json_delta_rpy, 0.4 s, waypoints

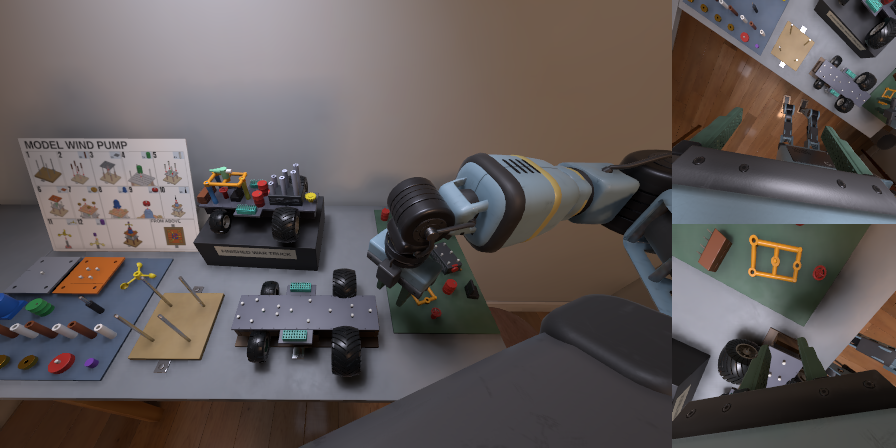R 376 -211 114, 0 1 -100, -93 -37 -1, 38. L 367 225 464, 0 0 -100, 0 -100 0, 110. Base. Head -20 45. Camera 190 -28 535, 66 -24 -71, -34 -94 0

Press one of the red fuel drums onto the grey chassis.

{"right": {"position": {"x": 1.7, "y": -119.4, "z": -30.9}, "rotation": {"roll": -0.1, "pitch": 0.2, "yaw": 26.9}}, "left": {"position": {"x": -0.1, "y": -0.1, "z": 0.2}}}
